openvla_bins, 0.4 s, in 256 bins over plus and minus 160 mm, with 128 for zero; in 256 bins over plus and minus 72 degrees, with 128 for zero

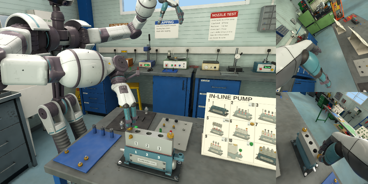R -38 130 704, 5 95 31, 25 29 -92, 6, tips 22 45 153, 34 71 154, 9 71 155. L 214 -470 1100, 2 95 32, -99 -1 10, 119, tips 21 14 152, 30 -130 154, 6 -130 154. Base. Camera 540, -3 -95 -32

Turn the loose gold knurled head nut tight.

128 121 126 129 167 141 20 128 128 128 128 128 128 128 128 128 128 128 128 128 128 128 255 128 128 128 128 128 128 128 128 128 128 128 128
